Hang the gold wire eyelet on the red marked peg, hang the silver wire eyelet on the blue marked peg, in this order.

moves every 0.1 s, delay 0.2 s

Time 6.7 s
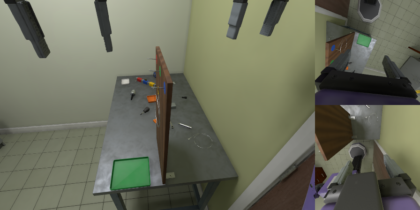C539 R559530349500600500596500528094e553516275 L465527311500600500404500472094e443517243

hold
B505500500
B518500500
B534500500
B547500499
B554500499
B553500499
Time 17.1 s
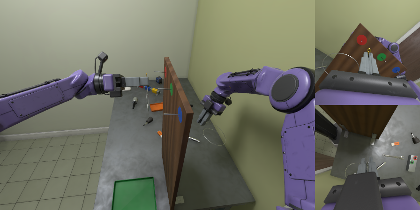C539 R551632371458588479447495585011e574546307 L492566355599501511510448415002e406556270

R499494499
hold
hold
hold
hold
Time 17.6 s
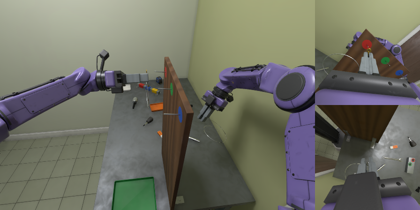C539 R551627371455586477447495585011e575545307 L492566360599500512510448415002e410559274

hold
hold
hold
hold
hold
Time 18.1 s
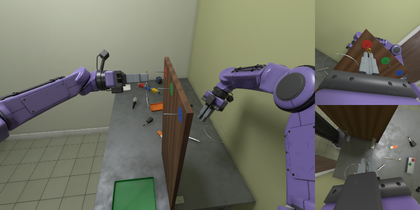C539 R551627371455586477447495585011e575545307 L492566360599500512510448415002e410559274

hold
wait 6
L505500501
L510500502
L515501502
L516501502
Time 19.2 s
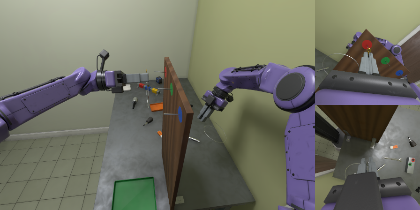C539 R551627371455586477447495585011e575545307 L493566360599500512510448415002e411559274

L514501502
L512501501
L510501501
L510501501
L512502501
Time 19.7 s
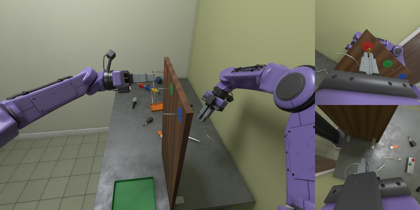C539 R551627371455586477447495585011e575545307 L498566361599500512510448415002e414560276

L513502501
L514502501
L513502501
L510502501
L507502501
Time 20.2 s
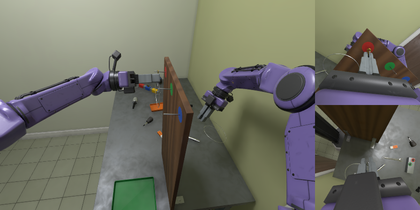C539 R551627371455586477447495585011e575545307 L502567361599500512510448415002e416560277

hold
hold
hold
hold
L500500500500500500518
hold
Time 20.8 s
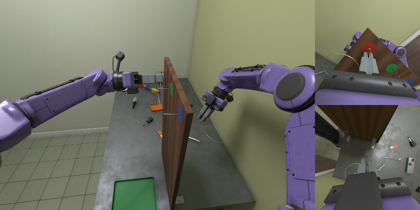C539 R551627371455586477447495585011e575545307 L505568362599500512510448415002e418561278

hold
hold
R499493499499500501500 L495500499
R498483498498501503500 L487500498
R495466497496501506500 L478496495
R493449494494502510500 L473490492
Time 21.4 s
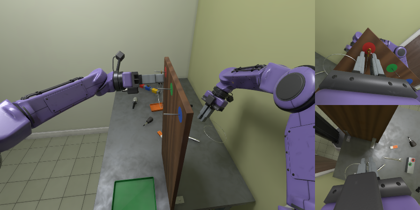C539 R551627371455586477447495585011e575545307 L505568362599500512510448415020e418561278

R490435492493502512500 L473478485
R489427490492503514500 L479462477
R488423488491502515500 L486447469504498501500
R489421487491502515500e513492489 L491437465509494503500
R488420485490502515500e512493489 L494433462514491504500
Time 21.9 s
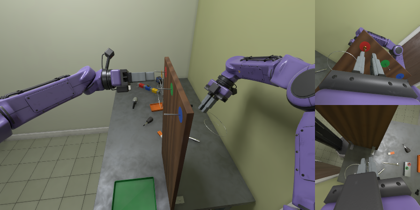C539 R548609369445579473450495587011e580542303 L496563358599500512510447416020e411557273

R487420484490502515500e512493489 L493432461517489505500
R485421482490502516500e512494489 L492432460518488506500
R485421482490501516500 L489432460518487506500
R484422480490501516500 L487433460518487507500
R483422479490501515500 L485434460518487507500
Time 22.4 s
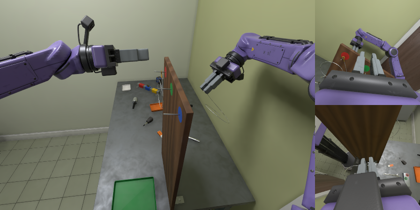C539 R543579364430563466454497589011e584539298 L493539345597501523522462410020e401541258

R481423477490502515500 L485438462516488508500
R480423476490502515500 L487444467514490507500
R478424475490501515500 L493456476510493505500
R476425474490501515500e504489487 L503471488
R473428473489501515500e501486485 L509484497
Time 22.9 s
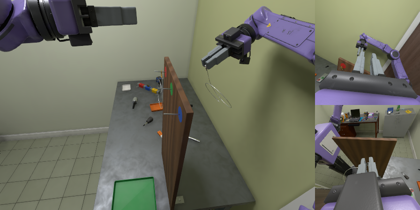C539 R536550356419544461457499590011e588536294 L488514331592504539540486409020e398529237

R470430472489501516500
R466432471489501516500
R462435469490500515500
R456439468490500515500
R450445469490500515500
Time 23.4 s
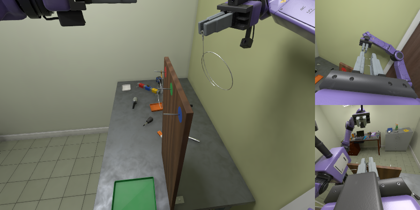C539 R526523346412521458458503591011e589532288 L489507328590504543543491410020e400525233

R445454472490501515500e487481482
R441464476490501514500e484482485
R445476482491501512500e483485489
R453486488493501510500e485489494
R467494493495501507500
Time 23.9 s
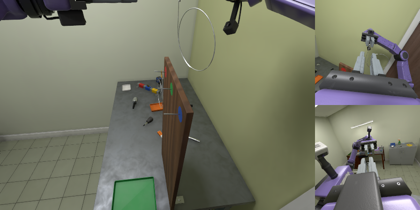C539 R508502334410499457457506590011e586525282 L490507328590504543543491410020e400525233

R481498497
hold
hold
hold
hold
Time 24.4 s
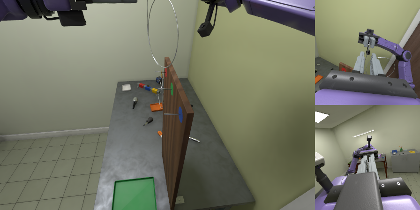C539 R495499331410488458457509590011e582523281 L490507328590504543543491410020e400525233

hold
hold
hold
hold
hold
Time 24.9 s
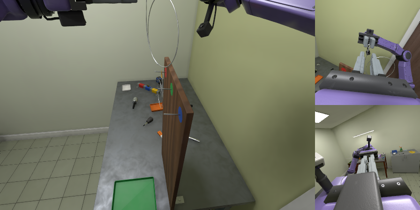C539 R495499331410487458457509590011e582522281 L490507328590504543543491410020e400525233

L506500502501500501497
L511500505501500501495
L516501507
L517501508501500501500
L516501507
L512500505
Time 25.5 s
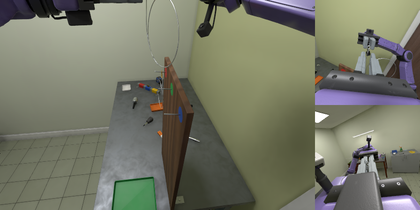C539 R495499331410487458457509590011e582522281 L493507329590504543543492410015e402525235

L508500503
hold
hold
hold
hold
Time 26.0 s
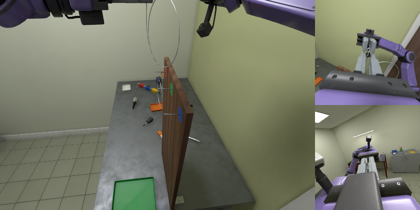C539 R495499331410487458457509590011e582522281 L496507331590504543543493410015e405524237

L500500500500500500485
hold
hold
hold
hold
hold
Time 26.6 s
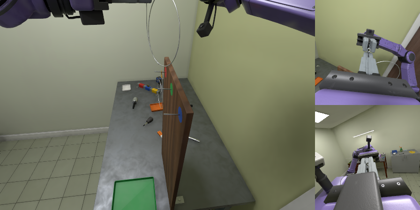C539 R495499331410487458457509590011e582522281 L496507331590504543543493410002e405524237

hold
R500500500500500500515
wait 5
L500500500
hold
R505500502 L497503497501500500500
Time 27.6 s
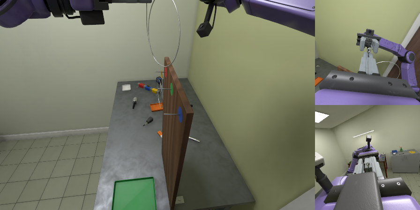C539 R495499331410487458457509590026e582523281 L496507331590504543543493410002e405524237

R513502505 L490509493503501501500
R524503510 L485522487507504502500
R534505515 L483539481511507504500
R536505517 L485554477515510505500e458536502
R533505516 L488565475518511506500e457543506
R524504512 L492571476519512506500e461547509
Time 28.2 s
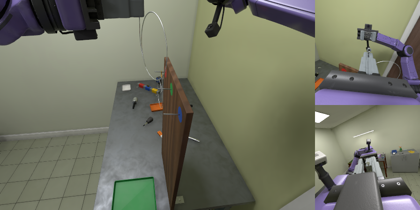C539 R502500334410487458457509590026e584524282 L492514327592503540540501408002e399527236

R514502507 L496574476520512505500e466548511
L500575476521513505500
L503575476521513504500
L508573477521512503500
L512570480520511502500
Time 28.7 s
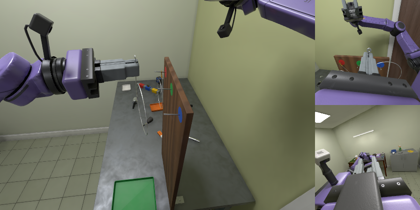C539 R510501338410487458457509590026e588528284 L490541318596502527525527407002e385544239

L517559484518510502500
L519544489514508502500
L517527493510506501500
L512514496
hold
